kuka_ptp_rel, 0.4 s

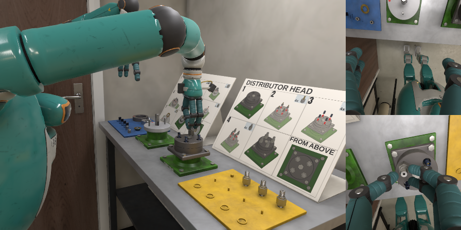R joints 112 32 -94 62 113 -82 148, 560 -42 132, 0 1 -100, -14 -99 -1, 15, tips 0 -17 145, 12 16 146, -12 15 146. L joints 109 64 -67 99 -68 104 -27, 432 173 275, 0 0 -100, 0 -100 0, 126, tips 0 75 145, 12 -74 147, -12 -74 147. Torso joints 477. Base. Camera 109 -726 355, 48 85 -23, 87 -49 2

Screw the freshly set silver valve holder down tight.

R: PTP_REL {A1 -2.45, A2 0.96, A3 4.24, A4 0.85, A5 -3.65, A6 -1.78, A7 -46.19}
R: GRIP(14.7)
L: PTP_REL {A1 -0.17, A2 -0.08, A3 -0.09, A4 -0.10, A5 -0.06, A6 -0.08, A7 -0.11}
